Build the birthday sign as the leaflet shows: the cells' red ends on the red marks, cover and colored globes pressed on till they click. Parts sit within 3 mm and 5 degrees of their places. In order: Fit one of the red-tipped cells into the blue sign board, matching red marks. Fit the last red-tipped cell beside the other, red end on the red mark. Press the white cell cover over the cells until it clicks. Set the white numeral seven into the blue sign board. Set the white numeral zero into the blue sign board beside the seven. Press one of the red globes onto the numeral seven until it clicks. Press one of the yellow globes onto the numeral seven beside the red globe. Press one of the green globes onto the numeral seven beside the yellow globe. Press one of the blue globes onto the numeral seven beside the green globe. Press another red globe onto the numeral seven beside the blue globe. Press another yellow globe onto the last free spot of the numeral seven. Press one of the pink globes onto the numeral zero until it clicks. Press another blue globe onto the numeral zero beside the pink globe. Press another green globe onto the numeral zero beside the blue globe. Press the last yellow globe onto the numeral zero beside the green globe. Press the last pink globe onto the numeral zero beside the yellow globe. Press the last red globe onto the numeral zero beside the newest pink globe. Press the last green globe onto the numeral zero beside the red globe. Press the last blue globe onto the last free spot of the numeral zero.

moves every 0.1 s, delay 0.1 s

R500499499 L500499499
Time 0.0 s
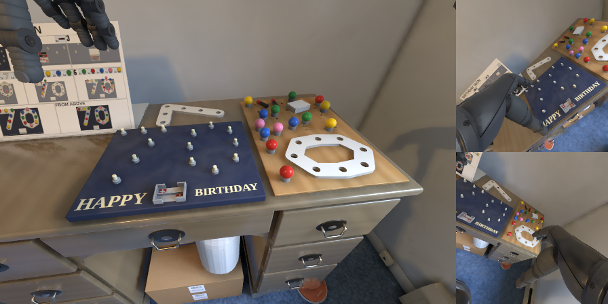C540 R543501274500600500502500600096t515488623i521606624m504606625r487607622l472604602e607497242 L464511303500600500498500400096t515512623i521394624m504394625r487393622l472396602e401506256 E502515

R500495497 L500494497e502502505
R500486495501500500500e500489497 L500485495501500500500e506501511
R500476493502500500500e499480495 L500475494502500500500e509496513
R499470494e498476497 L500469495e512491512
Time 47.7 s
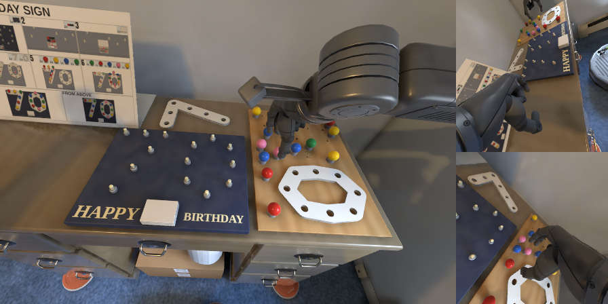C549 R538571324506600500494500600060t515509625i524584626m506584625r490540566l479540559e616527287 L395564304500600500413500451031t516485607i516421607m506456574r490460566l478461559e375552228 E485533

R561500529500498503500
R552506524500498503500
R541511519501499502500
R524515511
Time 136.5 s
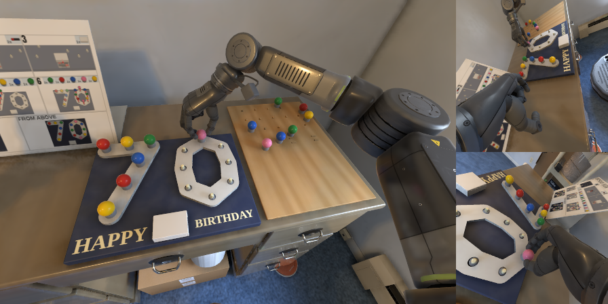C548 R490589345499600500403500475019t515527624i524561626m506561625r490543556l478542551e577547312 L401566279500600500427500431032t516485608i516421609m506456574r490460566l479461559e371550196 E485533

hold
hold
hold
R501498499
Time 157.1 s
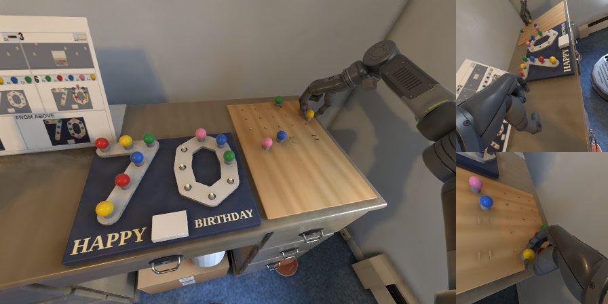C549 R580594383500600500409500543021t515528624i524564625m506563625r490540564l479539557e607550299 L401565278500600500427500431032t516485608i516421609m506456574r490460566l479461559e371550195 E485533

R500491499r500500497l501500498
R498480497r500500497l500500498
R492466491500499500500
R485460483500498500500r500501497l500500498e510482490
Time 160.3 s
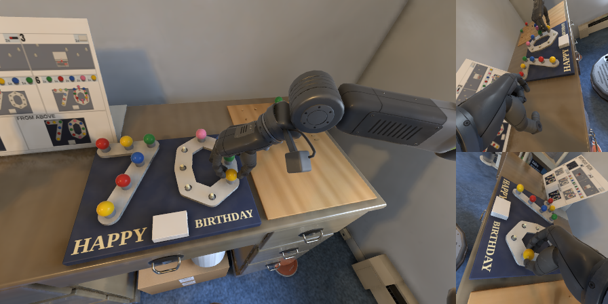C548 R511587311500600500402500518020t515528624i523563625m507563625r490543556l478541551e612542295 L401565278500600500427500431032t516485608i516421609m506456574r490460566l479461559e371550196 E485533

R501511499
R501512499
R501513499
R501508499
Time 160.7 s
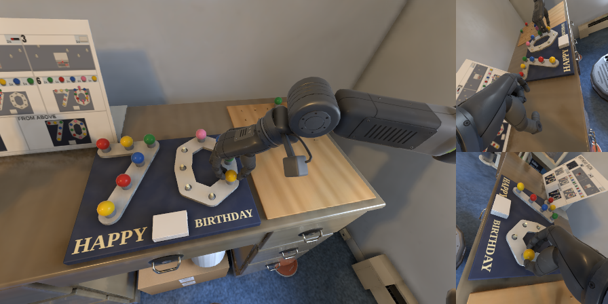C548 R511589312499600500402499518021t515527624i523563625m506562624r490543556l478541551e612544296 L401565279500600500427500431032t516485608i516421609m506456574r490460566l479461559e371551196 E485533

R501503498
R501500498
R501498498
R501497498
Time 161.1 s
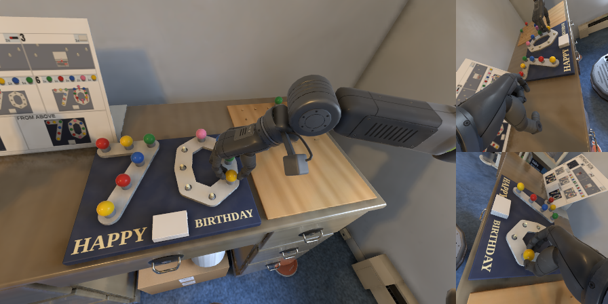C548 R511588311500600500402500518021t515527624i523563625m506562625r490543556l478541551e612544295 L401565279500600500427500431032t516485608i516421609m506456574r490460566l479461559e371550196 E485533

R501498498
hold
Rm499492497
hold
R501498499
R501497499
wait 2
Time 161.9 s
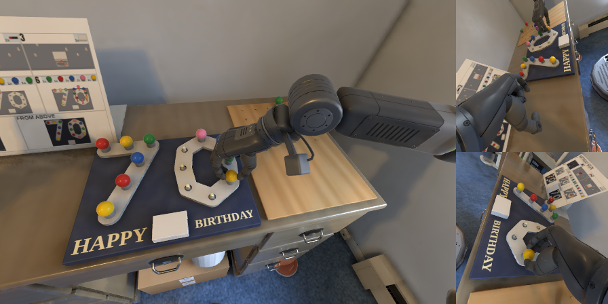C549 R511588311500600499402500518020t515528624i523563625m506563625r490543556l478541551e612543295 L401565278500600500427500431032t516485608i516421609m506456574r490460566l479461559e371550195 E485533

R500497499
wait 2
Rt501508498i500496499m500496498
R501498499t499500500i500501500m500501500
R501497499t500499500
R501496499t500499500i500502500m500502500
R502490501t500498500i500502500m500502500
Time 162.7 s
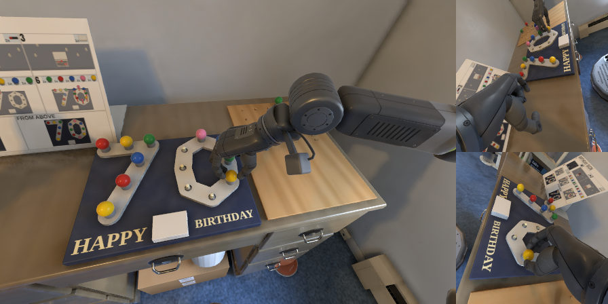C548 R511587311500600500402500518023t514526624i523564625m506564625r490543556l478541551e612543295 L401565278500600500427500431032t516485608i516421609m506456574r490460566l479461559e371550196 E485533

R506484506t500496500i500505500m500505500r500499501l500500501e503492497
R515481518500499500500t501494500i500507500m500508500r500498504l500500503
R526483530500498500500t501496500i500506500l500499503
R535489541500497500500r500499506l501498505
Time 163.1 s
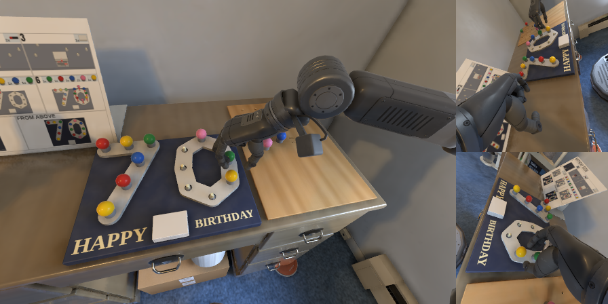C548 R515582316500600500401500517034t515522624i523570625m506571625r490541558l478541553e613541294 L401565278500600500427500431032t516485608i516421609m506456574r490460566l479461559e371550196 E485533

R540496548500496500500m501501500r500499505l501499503
R541500551501496500500r500499504l500500503
R540502549501496500500r500500502l500500502e501505500
R533508539r500500502e499502501
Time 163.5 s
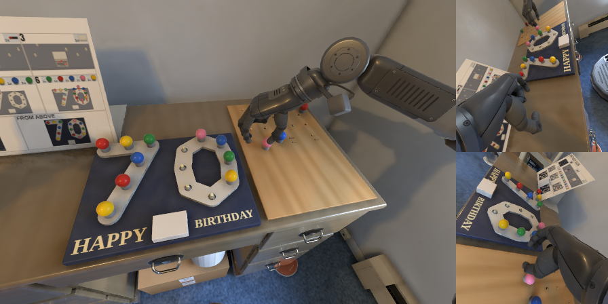C549 R530580335500600500401500512037t515521624i523572625m507573625r490540564l478540557e616544291 L401565278500600500427500431032t516485608i516421609m506456574r490460566l479461559e371550196 E485533

R525515528500498500500e498504502
R513517514l501500501e498506502
R505515505e499507502
R500509500
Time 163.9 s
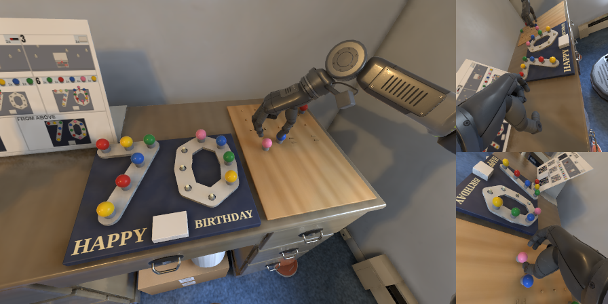C548 R538586346499600499400499509037t515521624i523572625m507573625r490540566l479540559e616546292 L401565279500600500427500431032t516485608i516421609m506456574r490460566l479461559e371550196 E485533

R500504499l500499501
R500500499
hold
hold
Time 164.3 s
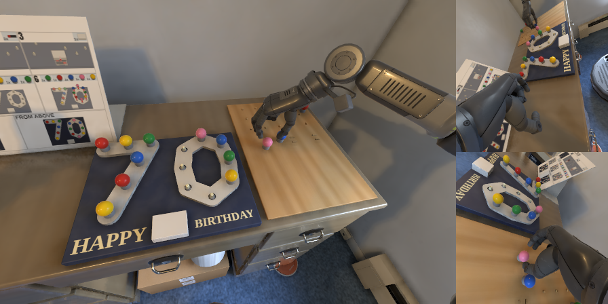C549 R538588345500600500400500509037t515521624i523572625m507573625r490540566l478539560e616547291 L401564278500600500427500431032t516485608i516421609m506456574r490460566l479461559e371550195 E485533

hold
R500506499t500504500i500496500m500495500
R500513499
R501515499t500504500i500496500m500495500
R501512499t500503500i500496500m500495500
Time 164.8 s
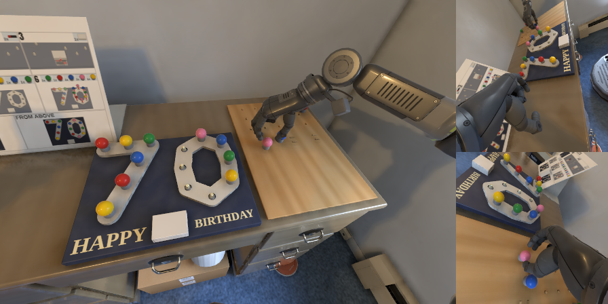C549 R538590345500600500400500509031t515523624i523569625m507569625r490540566l478539560e616548291 L401565278500600500427500431032t516485608i516421609m506456574r490460566l479461559e371550195 E485533

R501506499t500503500i500496500m500495500
Rt500503500i500496500m500495500
Rt500499500i500496500m500501500
Rt500502500i500499500m500499500
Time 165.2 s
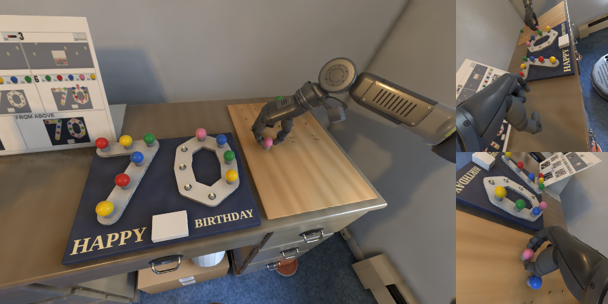C549 R538594345500600500400500509024t515526624i523565625m507564625r490540566l478539560e617549291 L401564278500600500427500431032t516485608i516421609m506456574r490460566l479461559e371550195 E485533

Rt501509498i500497499m499496498r500500499l501501498
Rt501514497i499496499m499494498r500500497
Rt501512497l501500497
R500498499t501512497i499495498m500494498r500500497l501500497
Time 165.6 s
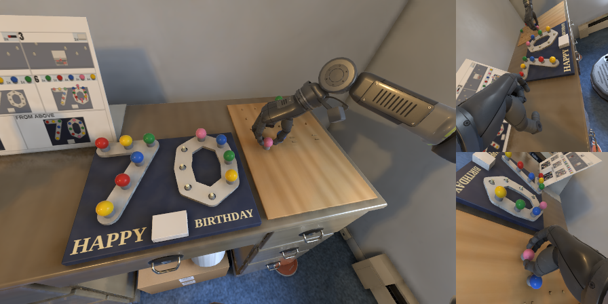C549 R538594345500600500400500509022t515527624i524564625m506564625r490540565l479539558e617549291 L401565278500600500427500431032t516485608i516421609m506456574r490460566l479461559e371550196 E485533

R500492499t500511497i499494498r500500497
R500482499r500500497l500500498
R498469497501499500500r500500497l500500498
R494461492
